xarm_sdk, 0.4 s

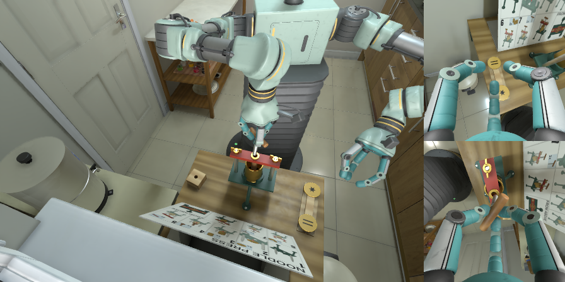R 523 -146 319, -1 2 -100, 54 -84 -2, 13, tips 0 -16 147, 11 9 146, -10 9 146. L 588 121 220, 59 -50 -64, -16 -85 51, 34, tips 0 25 147, 22 -12 147, -22 -13 147. Base. Camera 904 -208 774, -62 -11 -77, -7 99 -8
right.set_servo_cartesian([522.8, -146.4, 318.8, -179.0, -0.1, 32.5])
right.set_gripper_position(80)
right.move_thumb(0.0, -16.0, 147.2)
right.move_index(11.0, 9.1, 145.6)
right.move_middle(-10.4, 9.1, 146.1)
left.set_servo_cartesian([588.0, 120.9, 219.5, 141.5, -35.1, 13.7])
left.set_gripper_position(206)
left.move_thumb(0.0, 25.3, 146.8)
left.move_index(21.5, -12.5, 146.5)
left.move_middle(-22.0, -12.8, 146.6)
base.move(0.0, 0.0, 0.0)

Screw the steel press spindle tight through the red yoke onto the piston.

right.set_servo_cartesian([522.2, -148.1, 310.8, -175.0, 0.2, 32.0])
right.set_gripper_position(2)
right.move_thumb(0.0, -4.3, 141.7)
right.move_index(4.0, 1.1, 140.6)
right.move_middle(-2.4, 0.1, 140.1)
left.set_servo_cartesian([587.9, 120.3, 219.2, 141.7, -35.1, 13.6])
left.move_thumb(0.0, 26.0, 147.0)
left.move_index(21.8, -12.8, 146.7)
left.move_middle(-21.5, -12.4, 146.7)
base.move(-0.1, -0.1, 0.0)
